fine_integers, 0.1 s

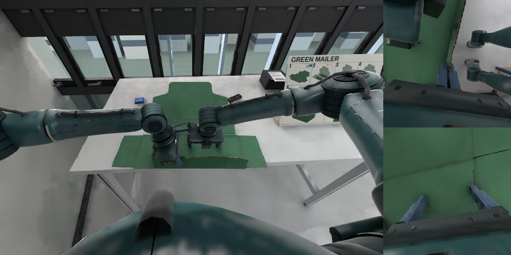R 474 -127 17, 29 -5 -96, -16 -99 0, 100. L 394 -18 53, -4 -24 -97, -98 18 -1, 3. Base. Head -10 46. Camera 107 -14 516, 68 -12 -72, -17 -99 0
47428,-12727,1713,30739,-2423,4655,9995,39392,-1766,5313,18877,-22658,2420,265,0,0,0,-1713,8074

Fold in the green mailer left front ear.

47297,-12755,843,30775,-2362,4500,10000,39380,-1688,5268,18795,-22666,2315,0,10,2,1,-1711,8069
